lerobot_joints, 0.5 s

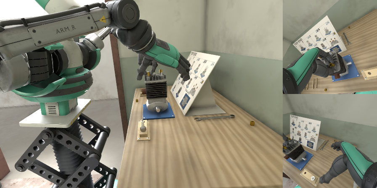R joints 88 92 -65 128 108 -53 39, 419 -206 251, -8 57 -82, 99 15 0, 96, tips 15 -17 120, 21 111 121, 4 111 122, -13 112 119, -28 109 99. L joints 140 38 -110 133 84 -82 104, 387 67 214, 0 -1 -100, -98 -20 0, 11, tips 15 -33 124, 24 -58 126, 7 -59 125, -10 -40 66, -21 -39 60. Torso joints 249. Base. Camera 374 -680 347, -4 95 -30, 100 1 -9
{"right_j1.pos": 88.0, "right_j2.pos": 92.2, "right_j3.pos": -65.3, "right_j4.pos": 128.3, "right_j5.pos": 108.0, "right_j6.pos": -53.4, "right_j7.pos": 39.1, "right_grip.pos": 100, "right_thumb_x.pos": 15.3, "right_thumb_y.pos": -17.3, "right_thumb_z.pos": 120.2, "right_index_x.pos": 20.9, "right_index_y.pos": 110.9, "right_index_z.pos": 121.2, "right_middle_x.pos": 3.9, "right_middle_y.pos": 111.4, "right_middle_z.pos": 122.4, "right_ring_x.pos": -13.1, "right_ring_y.pos": 111.6, "right_ring_z.pos": 118.8, "right_little_x.pos": -27.8, "right_little_y.pos": 109.2, "right_little_z.pos": 98.7, "left_j1.pos": 140.1, "left_j2.pos": 38.2, "left_j3.pos": -109.6, "left_j4.pos": 133.5, "left_j5.pos": 84.0, "left_j6.pos": -81.5, "left_j7.pos": 104.4, "left_grip.pos": 11, "left_thumb_x.pos": 15.3, "left_thumb_y.pos": -33.2, "left_thumb_z.pos": 124.3, "left_index_x.pos": 24.0, "left_index_y.pos": -58.4, "left_index_z.pos": 125.8, "left_middle_x.pos": 6.7, "left_middle_y.pos": -59.2, "left_middle_z.pos": 125.5, "left_ring_x.pos": -10.2, "left_ring_y.pos": -39.8, "left_ring_z.pos": 66.3, "left_little_x.pos": -21.2, "left_little_y.pos": -39.3, "left_little_z.pos": 59.6, "t1.pos": 248.9, "forward.pos": 0.0, "left.pos": 0.0, "turn_left.pos": 0.0}

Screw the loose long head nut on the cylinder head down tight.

{"right_j1.pos": 88.1, "right_j2.pos": 92.1, "right_j3.pos": -65.2, "right_j4.pos": 128.1, "right_j5.pos": 108.2, "right_j6.pos": -53.5, "right_j7.pos": 39.0, "right_grip.pos": 100, "right_thumb_x.pos": 15.2, "right_thumb_y.pos": -17.5, "right_thumb_z.pos": 119.9, "right_index_x.pos": 21.1, "right_index_y.pos": 111.5, "right_index_z.pos": 120.7, "right_middle_x.pos": 4.2, "right_middle_y.pos": 110.8, "right_middle_z.pos": 123.1, "right_ring_x.pos": -13.0, "right_ring_y.pos": 111.6, "right_ring_z.pos": 118.8, "right_little_x.pos": -28.0, "right_little_y.pos": 109.6, "right_little_z.pos": 99.3, "left_j1.pos": 139.2, "left_j2.pos": 43.0, "left_j3.pos": -109.2, "left_j4.pos": 135.1, "left_j5.pos": 82.0, "left_j6.pos": -75.9, "left_j7.pos": 91.2, "left_grip.pos": 0, "left_thumb_x.pos": 17.1, "left_thumb_y.pos": -53.3, "left_thumb_z.pos": 117.1, "left_index_x.pos": 21.8, "left_index_y.pos": -47.2, "left_index_z.pos": 121.3, "left_middle_x.pos": 5.9, "left_middle_y.pos": -47.7, "left_middle_z.pos": 119.6, "left_ring_x.pos": -10.2, "left_ring_y.pos": -39.8, "left_ring_z.pos": 62.0, "left_little_x.pos": -20.4, "left_little_y.pos": -39.4, "left_little_z.pos": 55.4, "t1.pos": 247.8, "forward.pos": -0.1, "left.pos": 0.0, "turn_left.pos": 0.0}
